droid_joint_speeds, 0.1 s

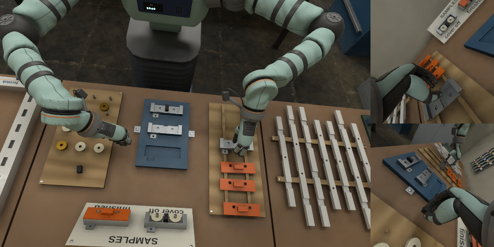R joints 85 48 -60 76 129 -82 -20, 589 -93 54, -1 -5 -100, 8 100 -5, 8, tips 13 30 104, 20 50 105, 5 51 105. L joints 84 79 -72 111 81 -72 82, 575 265 57, 0 -1 -100, -100 -1 0, 17, tips 13 -25 105, 20 -54 105, 6 -54 106. Torso joints 177. Camera 816 52 677, -44 8 -90, -5 99 11

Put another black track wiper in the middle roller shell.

[0.18, -0.32, -0.17, 0.26, -0.26, 0.14, 0.51, 1.00, 0.000, 0.000, 0.000, 0.000, 0.000, 0.000, 0.000, 0.000, 0.000, -0.06, 0.07, 0.02, -0.05, 0.02, 0.12, -0.16, 0.79, 0.000, 0.000, 0.000, 0.000, 0.000, 0.000, 0.000, 0.000, 0.000, 0.001]
